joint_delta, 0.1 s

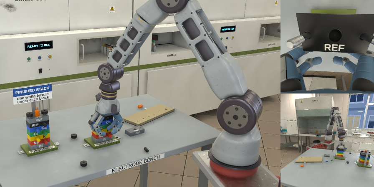R joints 41 30 117 4 30 115, 670 -323 63, 6 -1 -100, -93 -36 -6, 33, tips 19 -26 131, 18 23 131, -18 21 131, -18 -21 131. Torso joints 398. Base. Camera 900 1036 699, -24 -91 -32, -97 25 3

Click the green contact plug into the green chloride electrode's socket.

R503453483495564504498t500502499i500500500m500502500r500499500 B500500500
